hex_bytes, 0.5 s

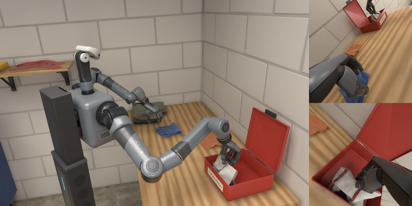R 305 719 982, -23 97 -6, 94 23 26, 0, tips 16 37 124, 24 51 125, 6 52 125, -13 49 122. L -50 719 1464, 0 100 -1, -96 0 30, 44, tips 17 -17 124, 26 -77 124, 6 -77 125, -15 -77 121. Base. Camera 844, -2 37 93, 100 6 0

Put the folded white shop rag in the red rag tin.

7ED95F89684D80E7FAFFF8008008008008008008008008008008008008008008008008008008AC800800800800800800800800800800800800800800800
